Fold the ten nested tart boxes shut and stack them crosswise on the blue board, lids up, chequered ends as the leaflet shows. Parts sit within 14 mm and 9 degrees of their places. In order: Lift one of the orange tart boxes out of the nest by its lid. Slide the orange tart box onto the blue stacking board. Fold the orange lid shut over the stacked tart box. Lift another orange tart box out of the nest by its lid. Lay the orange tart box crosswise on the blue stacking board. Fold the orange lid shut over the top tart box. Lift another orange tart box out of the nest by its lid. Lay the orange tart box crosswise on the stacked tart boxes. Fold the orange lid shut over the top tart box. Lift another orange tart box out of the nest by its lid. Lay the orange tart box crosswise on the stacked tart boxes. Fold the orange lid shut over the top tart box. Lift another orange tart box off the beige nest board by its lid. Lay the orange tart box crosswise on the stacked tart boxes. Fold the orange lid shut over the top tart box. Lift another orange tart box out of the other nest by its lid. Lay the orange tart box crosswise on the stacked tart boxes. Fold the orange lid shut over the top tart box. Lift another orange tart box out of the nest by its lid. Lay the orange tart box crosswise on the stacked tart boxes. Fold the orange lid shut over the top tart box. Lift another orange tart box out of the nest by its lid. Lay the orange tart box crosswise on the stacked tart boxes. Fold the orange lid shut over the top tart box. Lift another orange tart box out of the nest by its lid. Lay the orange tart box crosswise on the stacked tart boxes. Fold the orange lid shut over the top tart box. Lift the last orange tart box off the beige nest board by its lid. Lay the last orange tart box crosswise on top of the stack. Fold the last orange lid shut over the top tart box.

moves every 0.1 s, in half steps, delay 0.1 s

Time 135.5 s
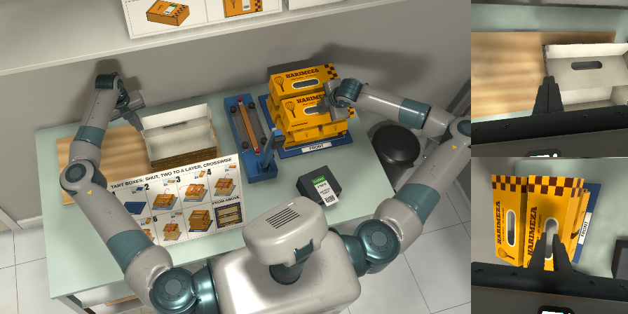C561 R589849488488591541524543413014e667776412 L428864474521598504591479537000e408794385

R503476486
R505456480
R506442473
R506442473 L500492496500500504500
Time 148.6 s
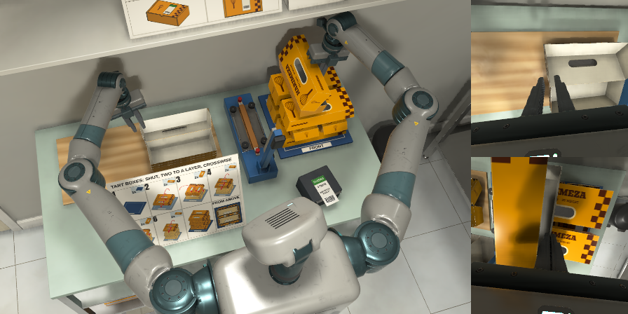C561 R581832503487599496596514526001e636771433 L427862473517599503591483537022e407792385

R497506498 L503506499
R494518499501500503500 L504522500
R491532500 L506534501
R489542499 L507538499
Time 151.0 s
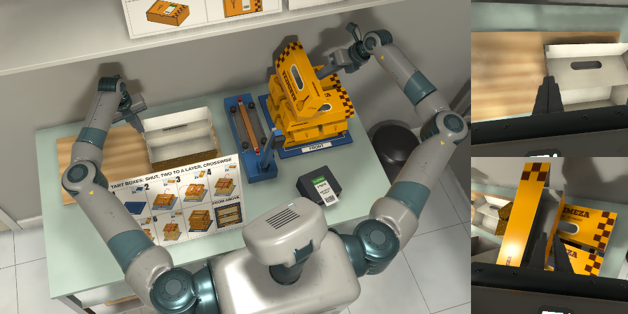C561 R584826508443581516578547541014e659780419 L428868474520598504591480537000e408795385

R467384493
R427410479
R391448468
R374476463e462488527
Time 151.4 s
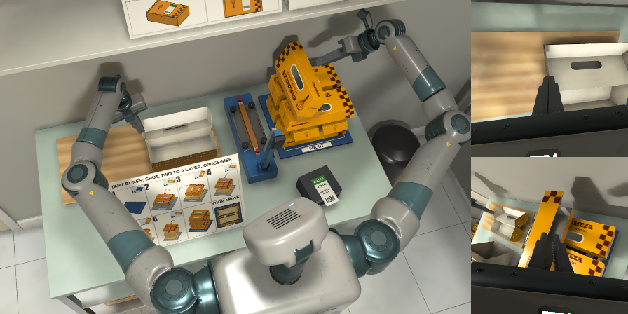C561 R578809507438576518575550543014e657776420 L428868474519598504591480537000e408795385

R382496465e465496526 L499498497
R402512470e468502523
R445522480
R491528492
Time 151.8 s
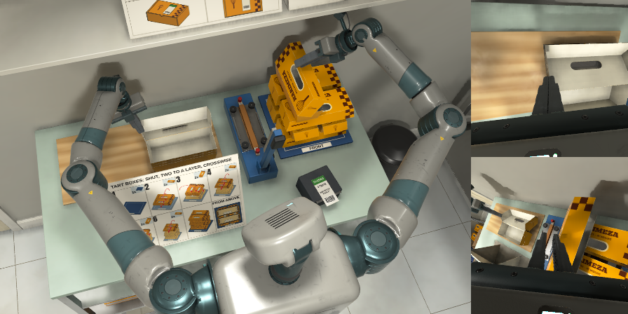C561 R560809503439577519575550543014e653775424 L428868474520598504591480537000e408795385

R529532505
R553536512
R558542512
R556550511
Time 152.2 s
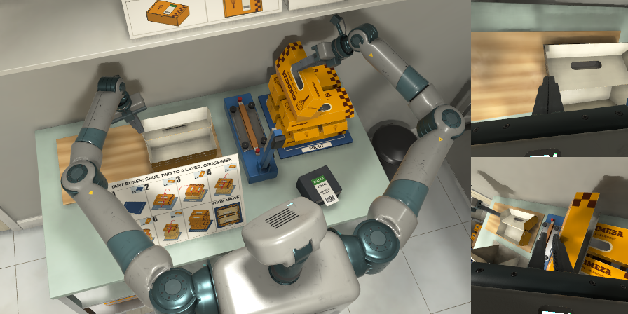C561 R564814503438577518575550543014e655778422 L428868474520598504591480537000e408795385

R548556509
R539562508
R529562505
R521558503
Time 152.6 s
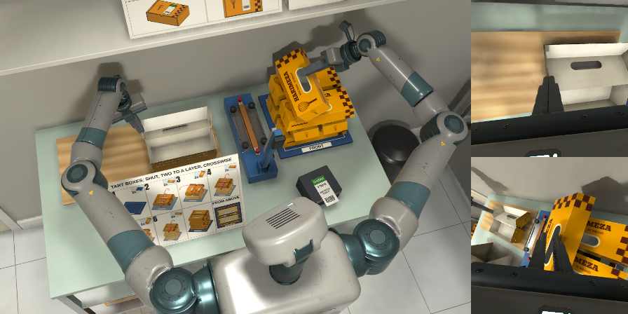C561 R572824506438576518575550543014e658782420 L428868474520598504591480537000e408795385

R513548501
R507540499
R502526497
R499514497
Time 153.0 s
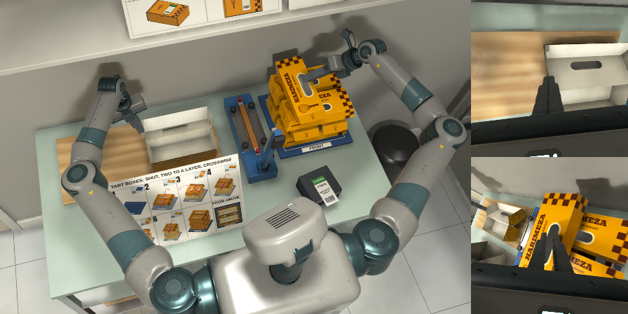C561 R574832506438576518575550543014e658786419 L428868474520598504591480537000e408795385

R502498497 L500494496500500500500
R507482499 L502490497500498504500
R515464502 L501490498499500506500
R521446503 L502490497498500508500
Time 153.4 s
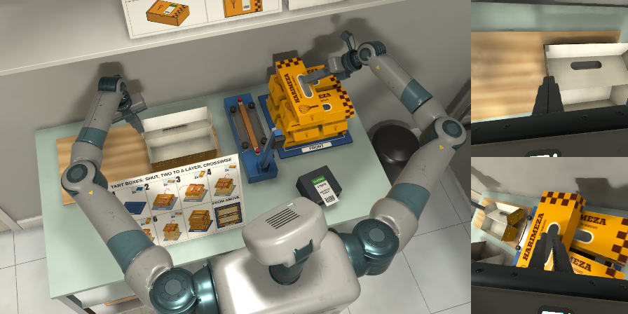C561 R575832506438577518575550543014e658785419 L428867474518598504591482537000e408794386

R524442502 L502494497
R521446500 L502496497498500503500
R513458501 L500496496498500503500
L499496497500500504500
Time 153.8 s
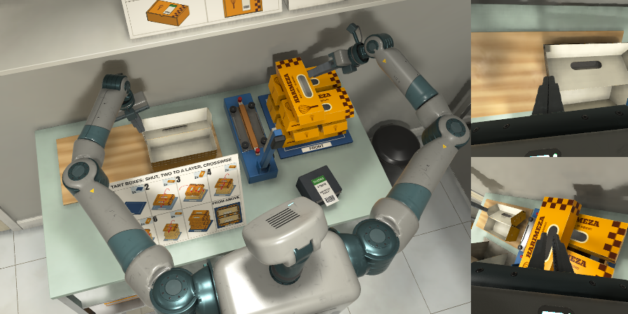C561 R579824507438576518575550543014e659782419 L429867474514599503592486537000e410794387

L499496497500500504500
R499494497 L501498498500500504500
L500500496500500500500
L500504496502500492500
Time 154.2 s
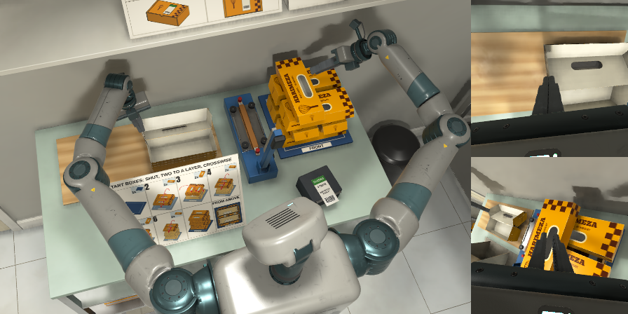C561 R579822508438576518575550543014e659781419 L429866474512599502592488537000e410793387

L496508495502500488500
L496508495502500488500
L496506495503500490500
L498506496502500492500
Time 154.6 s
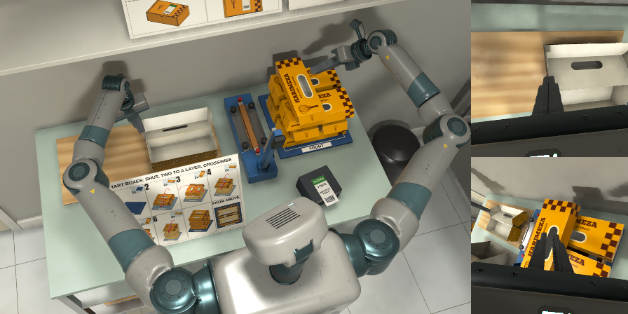C561 R579822508438576518575550543014e659781419 L428868474517599503591483537000e409795386

L499506497502500492500
L499506497502500492500
L501492498502500497500
L500472496500500504500
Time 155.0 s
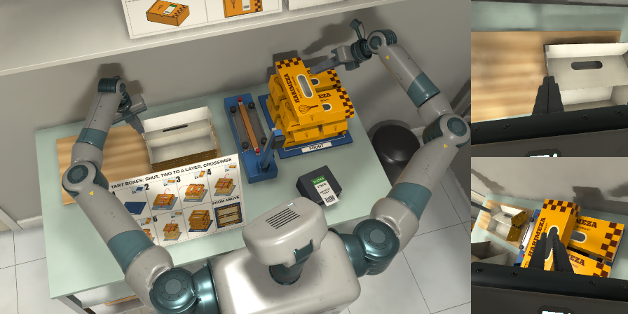C561 R579822508438576518575550543014e659781419 L428869474521598504591479537000e408796385

L504450498500500509500
L506438497498500508500
L508440498
L510452499
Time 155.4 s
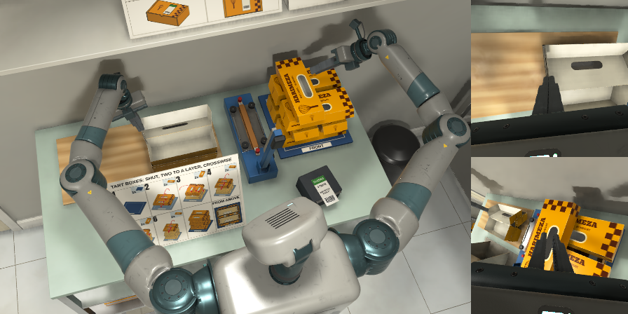C561 R579822508438576518575550543014e659781419 L429862474517598504591483537000e408792386

L507466499
hold
hold
hold
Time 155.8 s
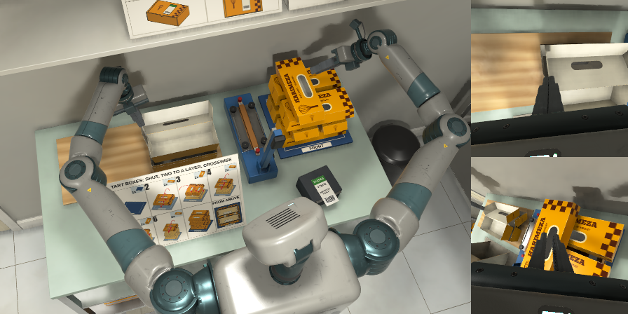C561 R579822508438576518575550543014e659781419 L430857474517599503591483537000e408790386

hold
hold
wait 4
R486488480499506497520 L502474492501498498500
R473476462498512492500 L508450486503494499500
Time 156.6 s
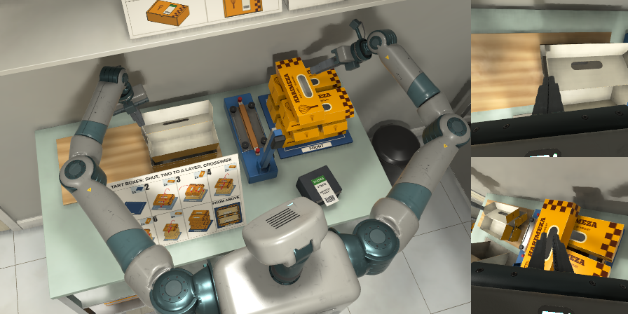C561 R579822507439577519575550543032e659781419 L430857474517599503591483537000e408790386

R454460439495522488500e511462493 L526424466505486498500e463468472
R443448422493530484500 L548412444508476498500
R434440410489536482500 L565404431509470496500
R429438402487538483500 L572400426510468494500
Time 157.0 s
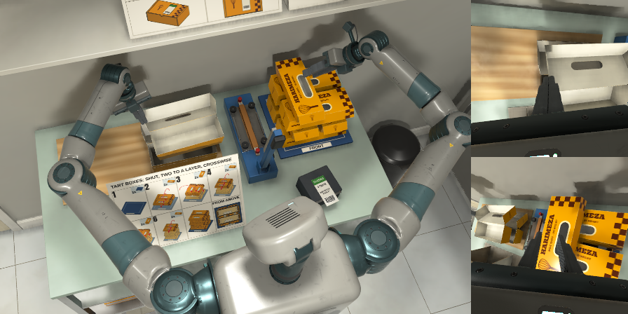C561 R571815497448582524584545529034e662774417 L436844468516598509587481546000e400785380

R427440401485540482500 L574396430508466493500
R427442401484540484500 L574392434506466494500
R426442403481540485500 L574386438504466493500
R425444402481540485500 L572382442499466493500
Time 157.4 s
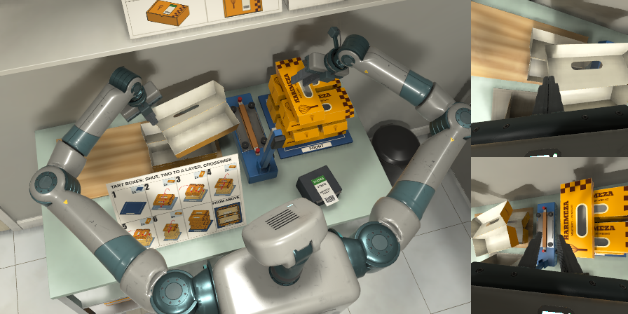C561 R559806481462588527592538506034e656765420 L448827458516597517576477561000e394779374

R421446400480540486500 L571380444497466494500e508438509
R416450402480542486500 L571382444493466496500e518428517
R410454403479542488500e394428545 L574386438488466498500
R406460406477542487500e383430544 L573396436487466499500
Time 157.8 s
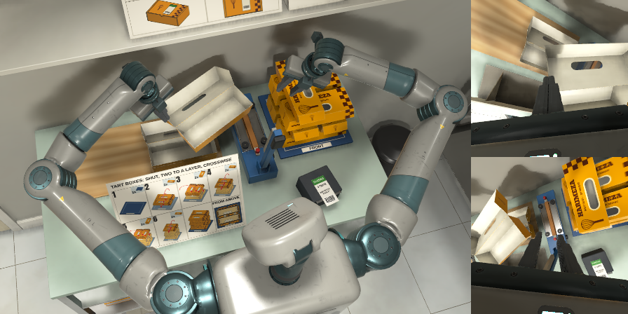C561 R546798466474594524593531481034e643755427 L460808449515597518562477575000e396768376

R399466411476542489500e376434540 L566414441486470501500
R394476415475540491500e369442536 L553438447487474502500
R390484419476540493500 L534462464
R389490423478538494500
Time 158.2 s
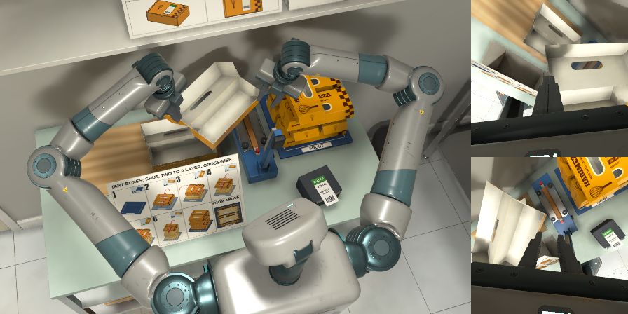C561 R529793452484597516587521456034e623744433 L469797440511599513550483585000e401759379

R403496436481534496500
R423498449486526497500
R454500467491516500500
hold
